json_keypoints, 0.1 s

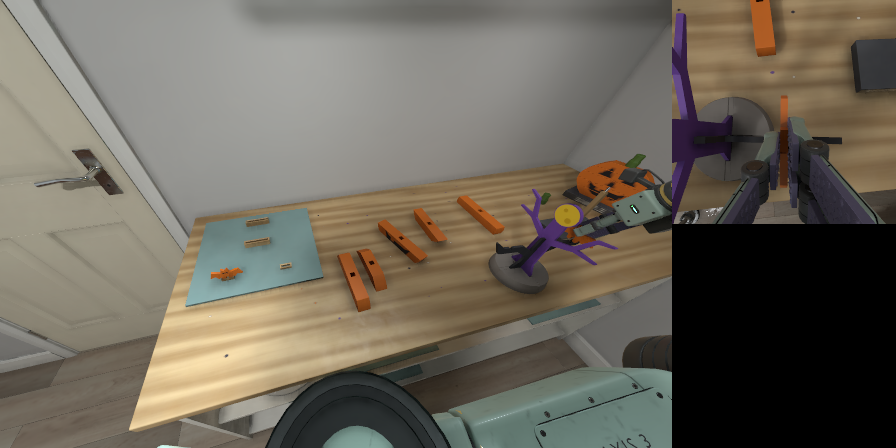R 742 -492 168, 38 13 -92, 35 -94 1, 5. Base. Head 12 43. Camera 237 18 549, 71 16 -68, 21 -98 0
{"arm": {"points": [696.9, -507.7, 278.3, 737.6, -480.0, 168.1, 746.5, -503.7, 168.4]}, "base": [0.0, 0.0, 0.000], "head": [0.214, 0.751]}

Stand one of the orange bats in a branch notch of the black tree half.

{"arm": {"points": [696.8, -507.6, 273.3, 738.5, -482.5, 163.1, 745.6, -501.2, 163.3]}, "base": [0.0, -0.1, 0.000], "head": [0.217, 0.751]}
